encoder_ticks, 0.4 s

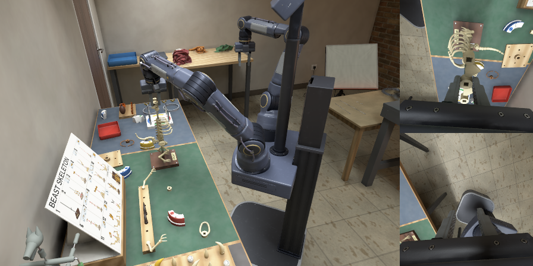R joints 45 -16 25 92 -12 96 41, 281 -369 394, 0 -1 -100, -89 -45 0, 40. L joints 22 28 50 72 -33 84 153, 530 191 343, 17 -20 -97, 77 64 0, 22. Torso joints 486. Base. Camera -185 1118 849, 40 -76 -51, -90 -44 -5
2561,1861,2335,3091,1908,3139,2512,40,2294,2365,2612,2865,1676,3004,3792,22,486,0,0,2048

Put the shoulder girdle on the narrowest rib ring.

2561,1861,2335,3091,1908,3138,2513,40,2329,2374,2622,2928,1663,2943,3803,0,486,0,0,2048
